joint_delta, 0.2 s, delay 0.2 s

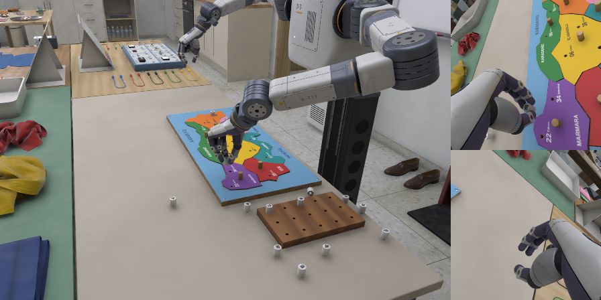R joints 68 108 -83 122 -106 40 -157, 399 -479 169, 0 0 -100, 100 0 0, 23, tips 15 28 124, 24 66 125, 6 66 125, -10 40 66, -21 40 59. L joints 79 67 -101 102 106 -40 -42, 505 268 77, 0 1 -100, -44 90 0, 8, tips 15 -36 124, 24 -58 125, 6 -60 125, -10 -41 57, -21 -40 52. Torso joints 697. Base. Camera 823 1079 549, -32 -83 -46, -94 35 1

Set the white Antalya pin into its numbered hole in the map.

R498498496499494496504501t500500500i500500500m500501500r500500500l500500500 L488568460702336542641492t501490497i499505499m499506497r499499499l500499499 T503 B500500500
